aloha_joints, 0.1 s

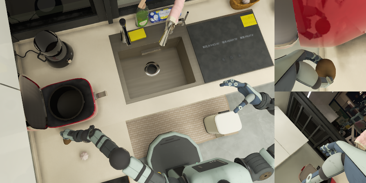R joints 134 60 94 116 18 -5 39, 414 -48 647, -10 99 13, 99 9 7, 81, tips 13 -10 103, 18 89 104, 3 90 105, -11 90 102. L joints 119 37 -18 74 29 8 -10, 444 697 99, -28 44 -85, -67 -72 -16, 45, tips 14 -13 104, 20 -71 107, 5 -70 106, -9 -35 49. Torso joints 788. Camera 402 315 1340, 16 -7 -98, -26 -97 3
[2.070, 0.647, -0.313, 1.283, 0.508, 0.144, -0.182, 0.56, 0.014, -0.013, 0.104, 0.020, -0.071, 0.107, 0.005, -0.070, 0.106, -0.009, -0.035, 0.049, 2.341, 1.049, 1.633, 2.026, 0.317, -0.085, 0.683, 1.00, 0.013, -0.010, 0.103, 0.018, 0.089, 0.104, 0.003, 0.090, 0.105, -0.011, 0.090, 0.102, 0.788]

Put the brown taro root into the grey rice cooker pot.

[2.234, 0.647, -0.345, 1.285, 0.479, 0.026, -0.234, 0.37, 0.013, -0.032, 0.100, 0.020, -0.070, 0.107, 0.005, -0.052, 0.101, -0.009, -0.035, 0.048, 2.340, 1.048, 1.632, 2.025, 0.317, -0.085, 0.682, 1.00, 0.013, -0.010, 0.103, 0.018, 0.089, 0.104, 0.003, 0.090, 0.105, -0.011, 0.090, 0.102, 0.788]
